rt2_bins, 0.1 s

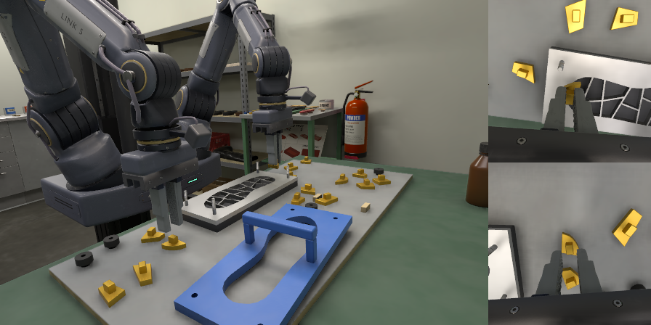R 449 -218 60, 0 0 -100, 11 -99 0, 17. L 433 110 85, 0 1 -100, 7 -100 -1, 9. Base. Camera 831 -477 266, -62 74 -25, 77 63 -6

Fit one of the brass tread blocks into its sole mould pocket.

0 128 128 126 128 128 128 216 128 126 123 127 128 126 255 128 128 128
